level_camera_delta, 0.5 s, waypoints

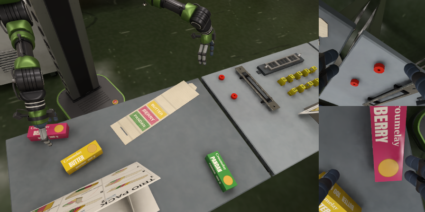R -370 773 394, 0 100 0, -17 0 98, 92, tips 0 -55 145, 12 54 147, -12 54 147. L 314 753 847, 21 93 -30, 58 13 80, 92, tips 0 55 145, 12 -54 146, -12 -54 146. Base. Camera 857, 6 82 57, 100 -8 0

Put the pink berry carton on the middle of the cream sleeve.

R464502524500502500501t500499500i500500500m500500500 L501500499500500500501t500500500i500501500m500501500 B500500500
